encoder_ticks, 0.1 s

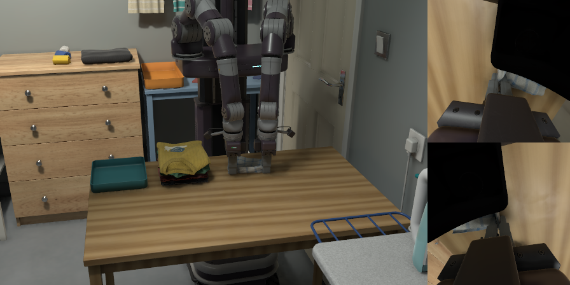R joints -14 50 55 59 0 15 -66, 419 -101 15, 0 0 -100, 99 -16 0, 9. L joints -24 65 28 69 1 17 -76, 439 20 14, 0 0 -100, -99 16 0, 8. Torso joints 843. Base. Camera 1984 -522 792, -90 20 -38, 22 97 -1
1890,2621,2676,2725,2046,2220,1292,9,1777,2793,2372,2831,2061,2244,1179,8,843,0,0,2048

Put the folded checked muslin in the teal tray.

1887,2610,2681,2736,2043,2220,1297,5,1775,2780,2379,2846,2054,2237,1186,6,842,0,0,2048
